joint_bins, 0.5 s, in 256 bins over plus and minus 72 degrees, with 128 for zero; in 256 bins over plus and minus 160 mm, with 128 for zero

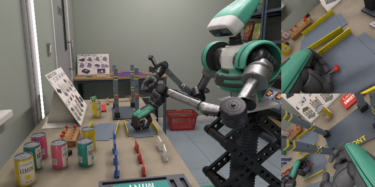R joints 17 24 6 127 60 -86 85, 481 -139 976, 9 95 -30, 78 -26 -58, 15, tips 18 26 107, 18 68 108, 6 43 74, -10 40 66, -21 39 60. L joints 53 34 -55 102 25 -78 54, 567 103 817, 1 -1 -100, -100 -2 -1, 0, tips 18 -37 105, 19 -54 106, 6 -44 72, -10 -40 64, -21 -39 57. Torso joints 219. Base. Camera 718 1211 1229, -13 -97 -20, -99 14 -2

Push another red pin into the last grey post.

128 128 128 128 128 128 128 39 128 128 128 128 128 128 128 128 128 128 128 128 128 128 128 131 128 131 131 131 122 127 1 128 127 128 128 129 129 128 128 124 128 128 125 128 127 126 128 128 128 128
